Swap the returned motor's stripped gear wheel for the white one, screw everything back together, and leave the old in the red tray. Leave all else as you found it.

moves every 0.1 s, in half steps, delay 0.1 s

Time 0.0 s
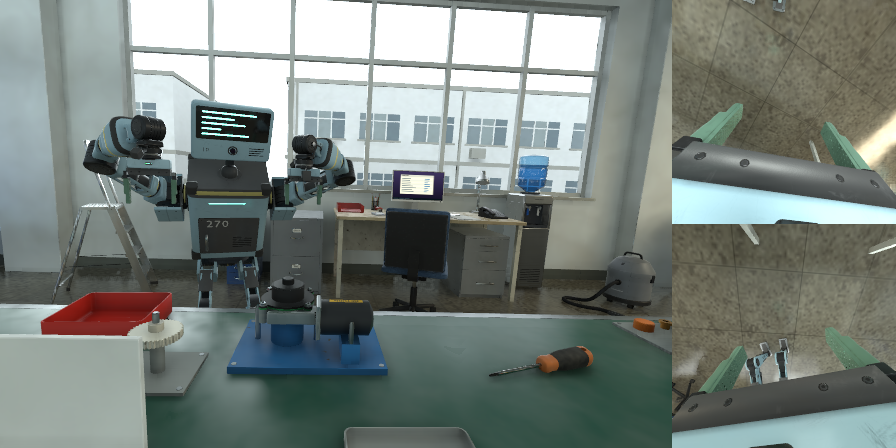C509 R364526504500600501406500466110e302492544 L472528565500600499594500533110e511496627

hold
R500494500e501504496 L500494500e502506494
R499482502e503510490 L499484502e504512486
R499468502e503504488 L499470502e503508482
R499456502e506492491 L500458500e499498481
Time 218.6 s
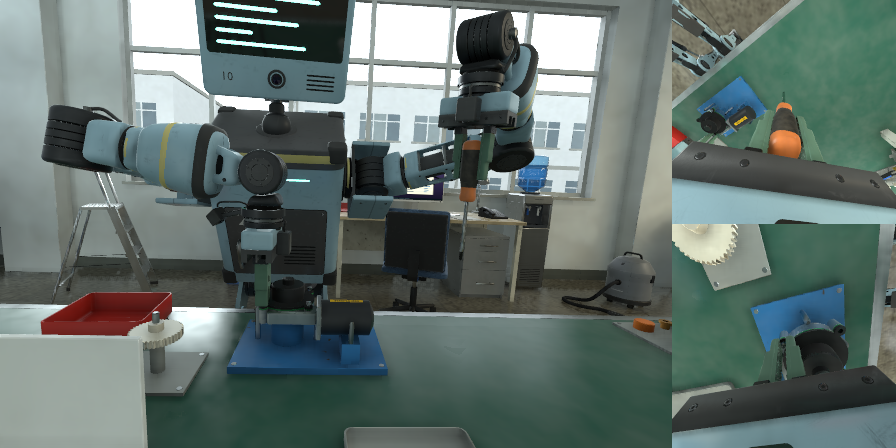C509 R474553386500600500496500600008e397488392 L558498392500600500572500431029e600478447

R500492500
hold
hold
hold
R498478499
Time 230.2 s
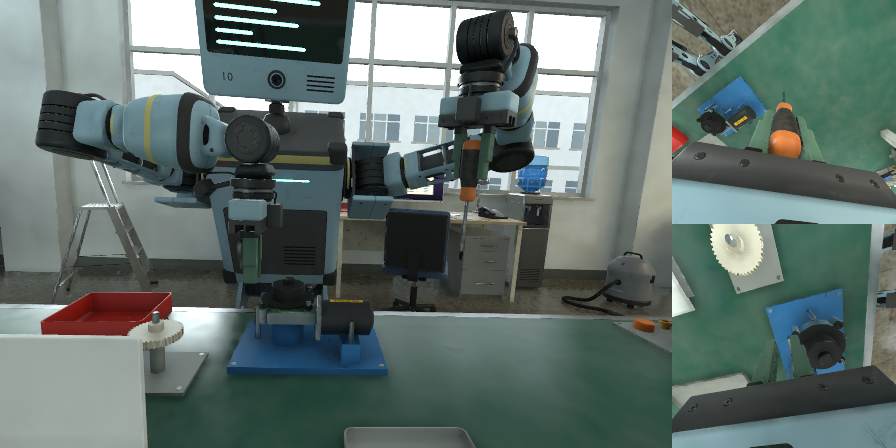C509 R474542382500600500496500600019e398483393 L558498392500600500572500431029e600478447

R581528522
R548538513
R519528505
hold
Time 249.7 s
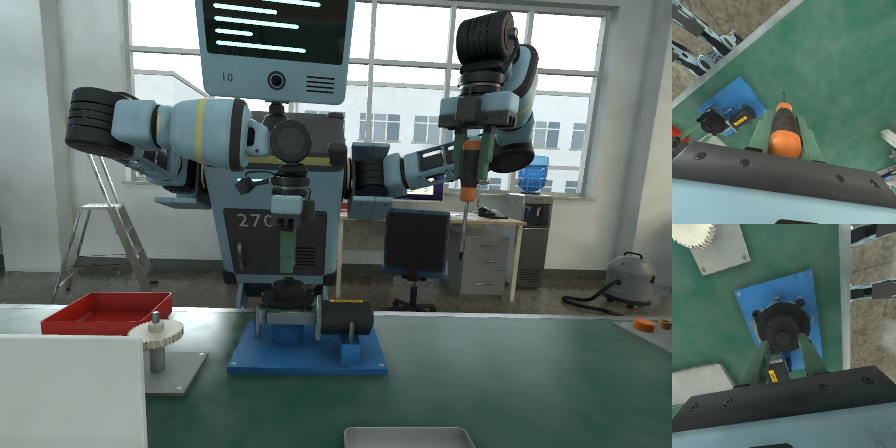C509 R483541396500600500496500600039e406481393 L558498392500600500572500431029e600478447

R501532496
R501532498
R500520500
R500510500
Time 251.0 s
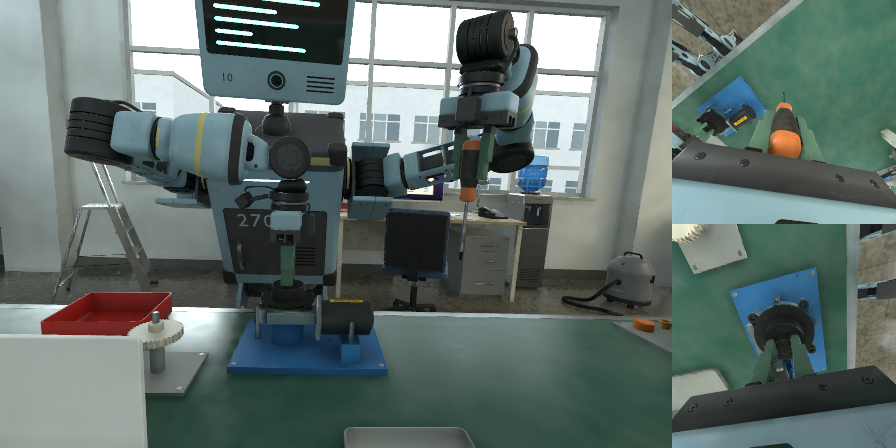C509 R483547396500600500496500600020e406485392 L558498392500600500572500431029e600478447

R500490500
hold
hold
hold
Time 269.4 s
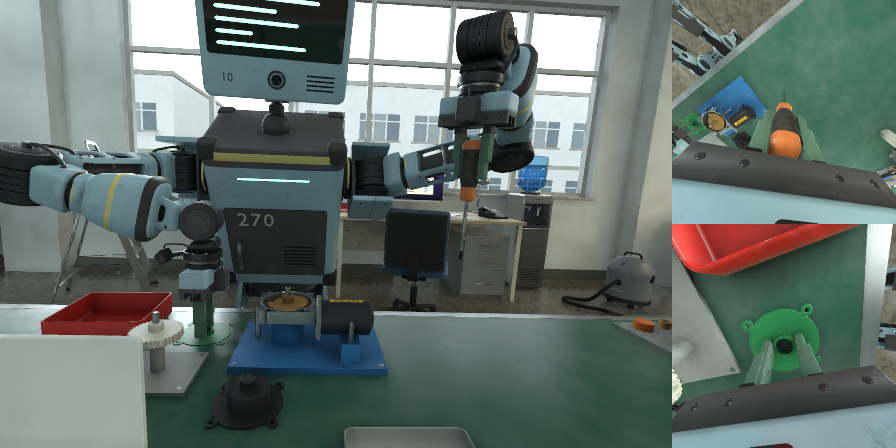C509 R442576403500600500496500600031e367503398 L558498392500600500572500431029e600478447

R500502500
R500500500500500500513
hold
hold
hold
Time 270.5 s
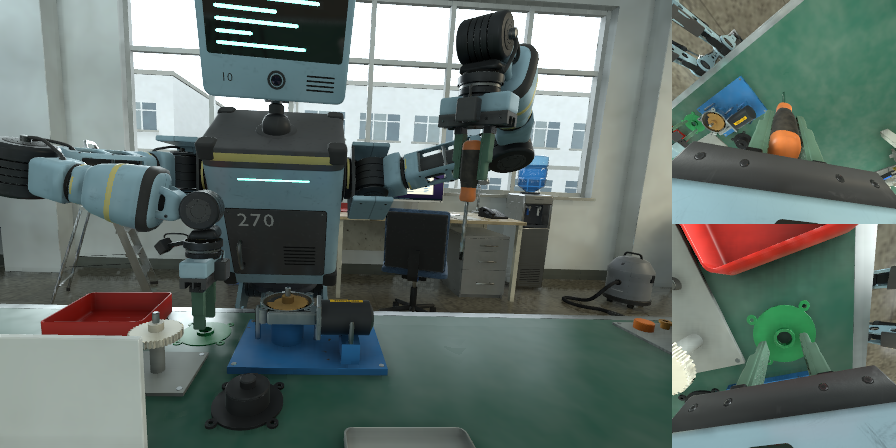C509 R442566403500600500496500600044e367496398 L558498392500600500572500431029e600478447

R548400492e544436489
R571414488500500500497e567448481
R595446484e593468477 Le499496502
R609474479500500500495e609486477
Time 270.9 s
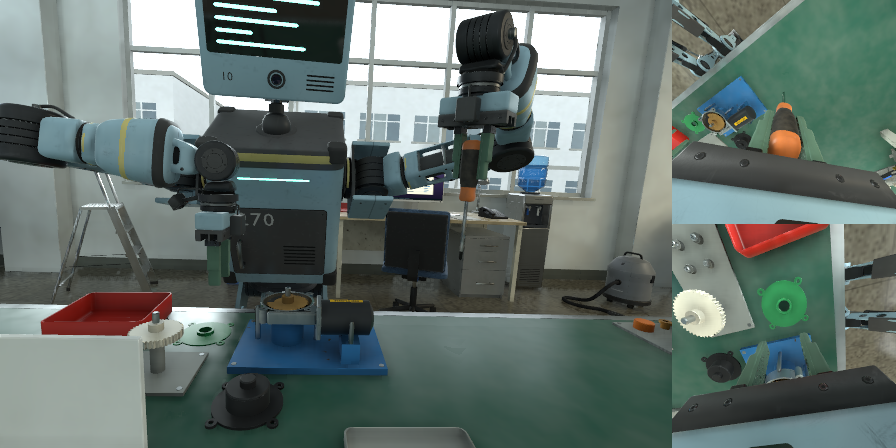C509 R455546401500600500496500600041e381485395 L558498392500600500572500431029e600477447

R613494480e614498483
R607500481e604502490
R580508486e578508496
R548512490e546506500
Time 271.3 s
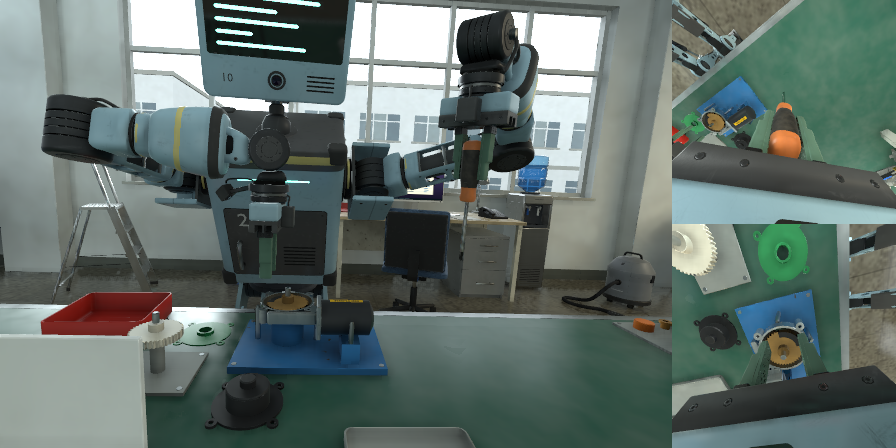C509 R478544397500600500496500600039e403485392 L558498392500600500572500431029e600477447

R520510495
R505504497
hold
hold
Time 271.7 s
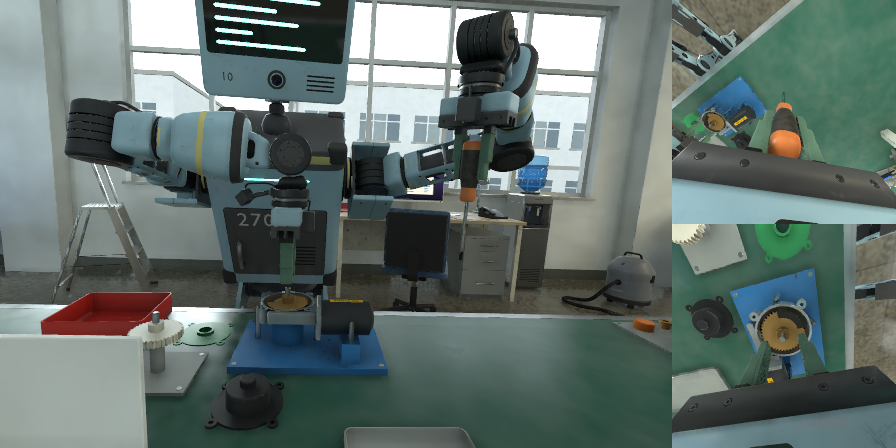C509 R483546396500600500496500600039e406485392 L558498392500600500572500431029e600478447

R500500500
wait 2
R501524498500500500494
R501546498
R501548498
R501534498
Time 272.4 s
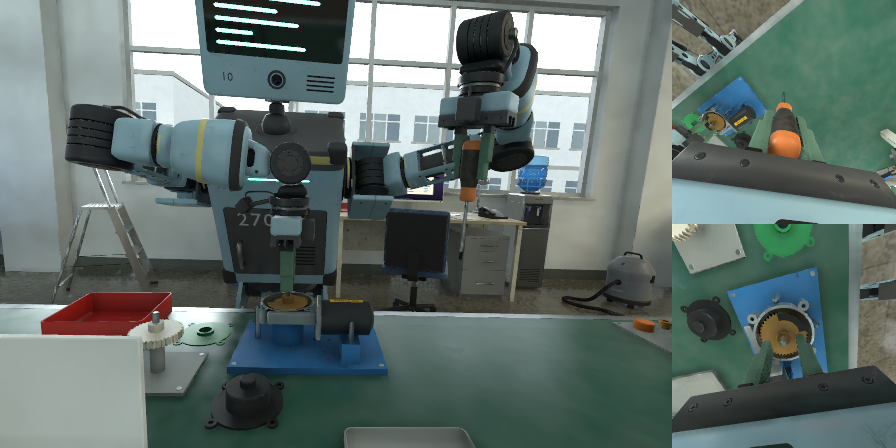C509 R483551396500600500496500600033e406488392 L558498392500600500572500431029e600478447

R500520500
hold
hold
hold
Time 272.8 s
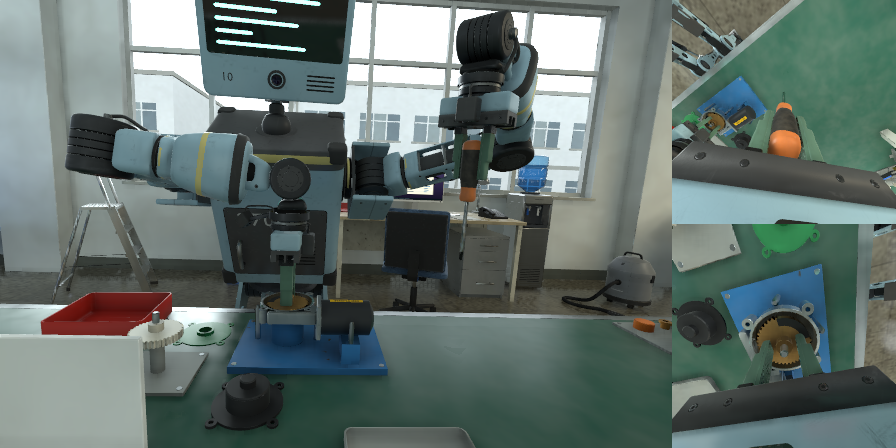C509 R483556396500600500496500600033e406491391 L558498392500600500572500431029e600478447

R500500500500500500467
hold
hold
hold
R500498500
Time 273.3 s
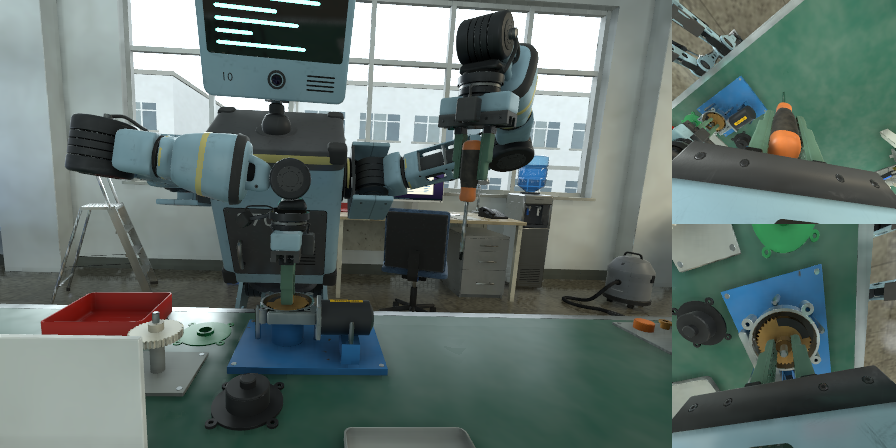C509 R483556396500600500496500600021e406491391 L558498392500600500572500431029e600478447

R500492500
hold
R500494500
hold
hold
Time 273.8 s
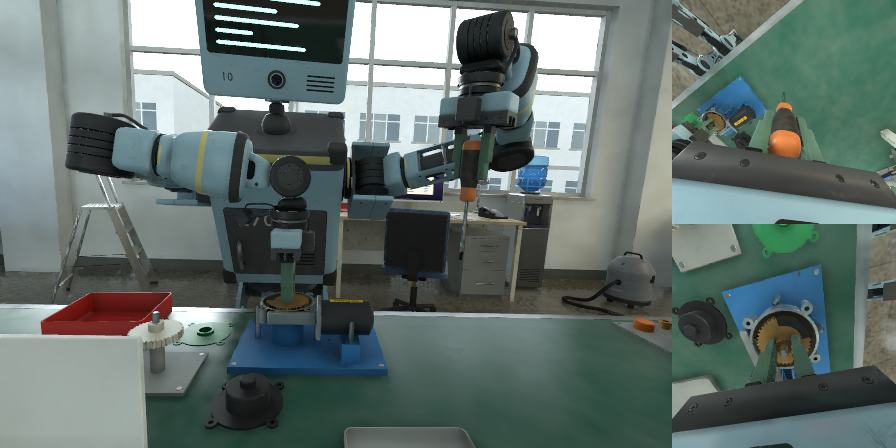C509 R483555396500600500496500600021e406490391 L558498392500600500572500431029e600478447

hold
R500474500
R500446500
R500420500
R496412501
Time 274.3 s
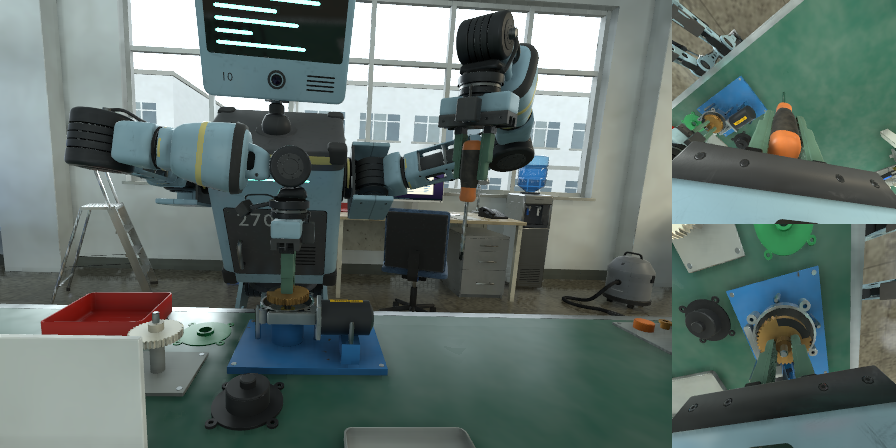C509 R483547396500600500496500600021e406485392 L558498392500600500572500431029e600478447

R478418505502500494500
R455436507502500484500
R423464511503498474500
R397488514502498468500e339524521
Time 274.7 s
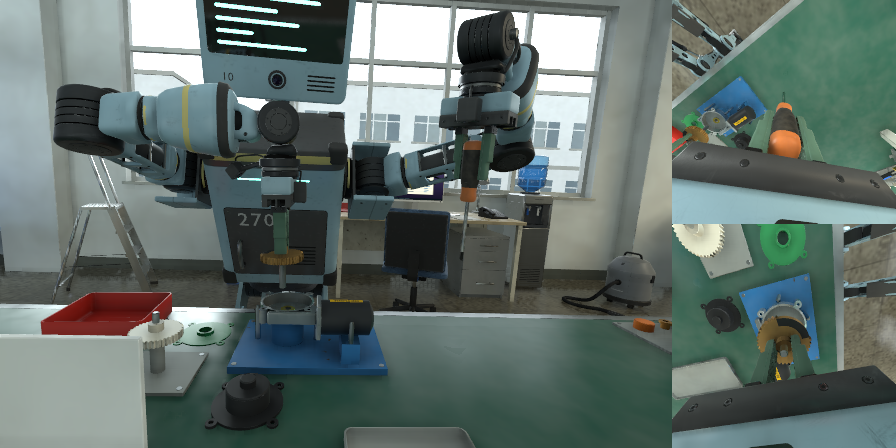C509 R478532396506600500496500600021e397480393 L558498392499600500572500431029e600478447

R386500515503498464500e326542541
R386504515503498464500e328552564
R389506514503498466500
R391508514505498466500
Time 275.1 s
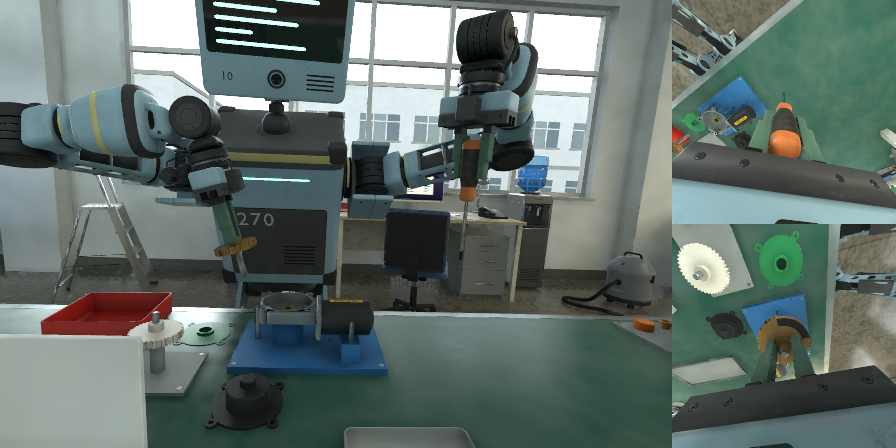C509 R454530399532595502495500600021e361488402 L558498392500600500572500431029e600477447

R393504515503498466500
R391504514503498466500
R389504514503500466500
R387504511503500464500
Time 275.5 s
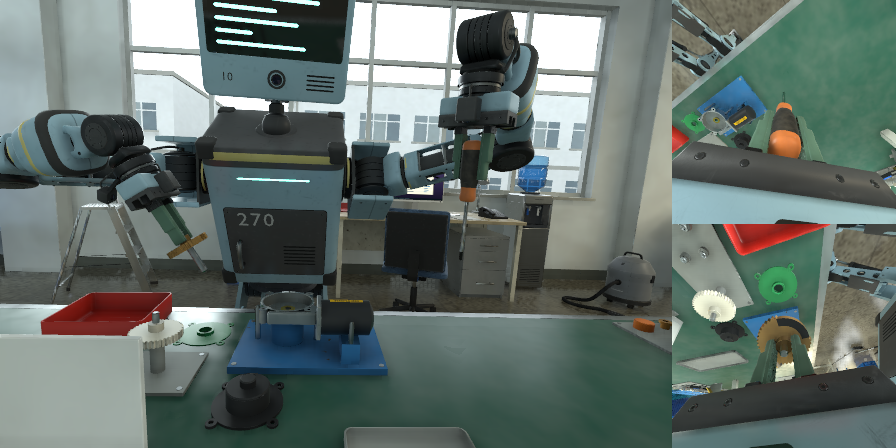C509 R428532403558581505493499600021e325501439 L558498392500600500572500431029e600477447

R385508513502498463500
R385514513501498465500
R398536510500498469500
R415564508501498473500e495494565 Le500500500
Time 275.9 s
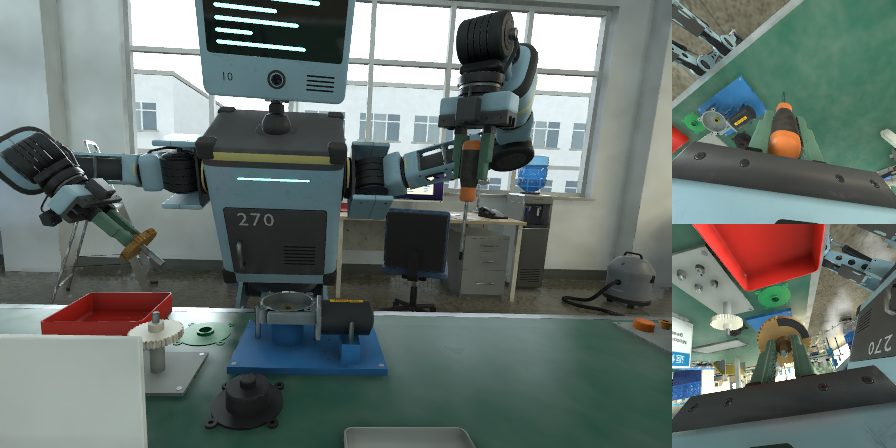C509 R406534406576565506493499600021e318500464 L558498392500600500572500431029e600477447

R445576506500500484500
R477572502
R496548501
R502518501
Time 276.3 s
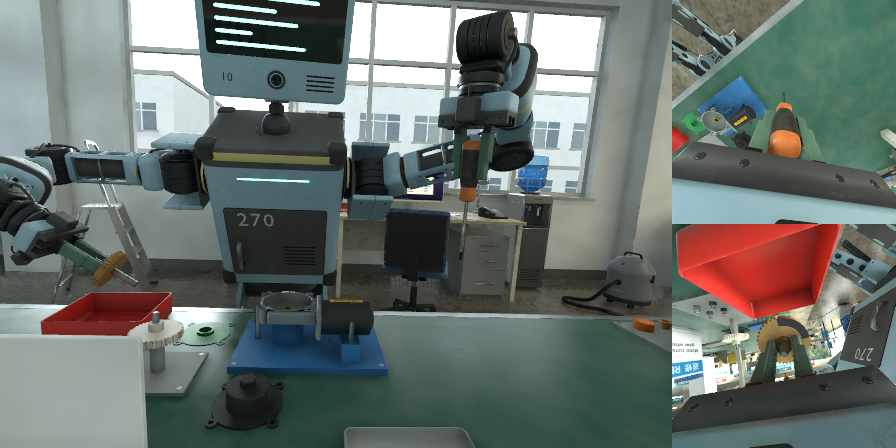C509 R393550407584554506493500600021e318499472 L558498392500600500572500431029e600477447

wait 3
R500500500
hold
hold
R492522498501496498500
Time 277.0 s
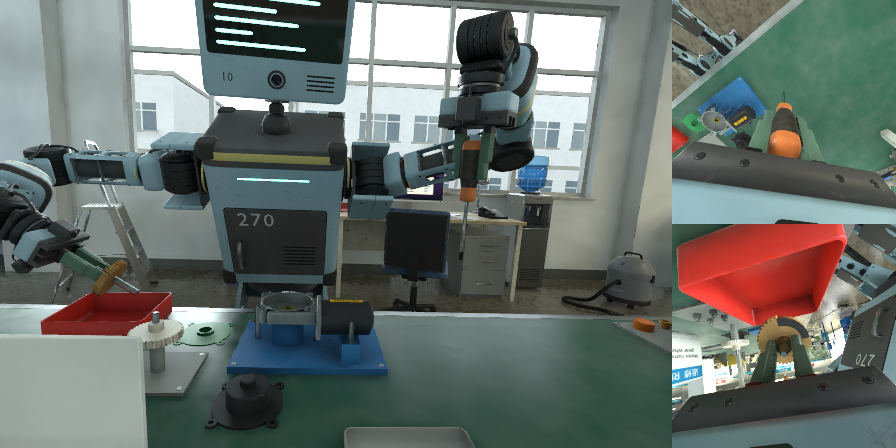C509 R393551407583555506492500600021e318499472 L558498392500600500572500431029e600477447

R485544494501494498500
R487554494500494500500
R494554498
R498546499
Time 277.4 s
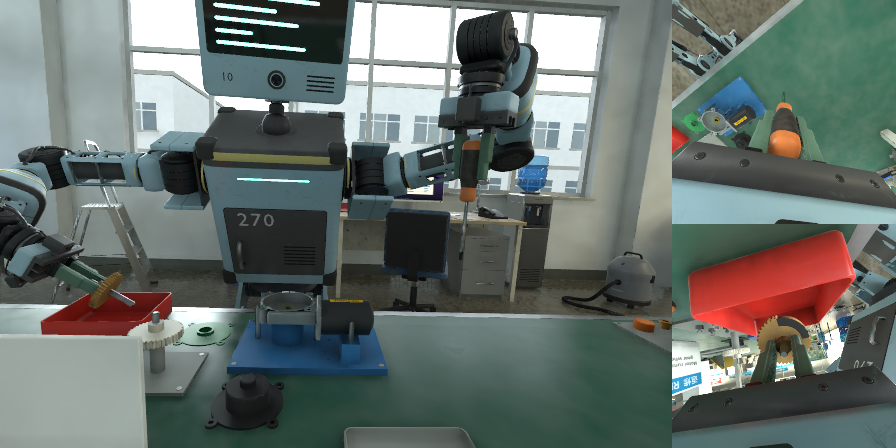C509 R391558406584554509489500599021e318501468 L558498392500600500572500431029e600477447

R498534499
R500518500
hold
hold
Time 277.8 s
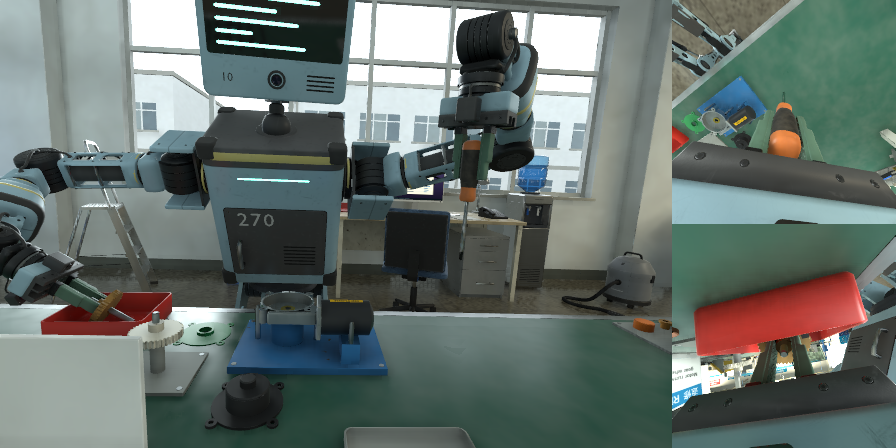C509 R391566406583554509489500599021e318503465 L558498392500600500572500431029e600477447

R500500500500500500521
hold
hold
hold
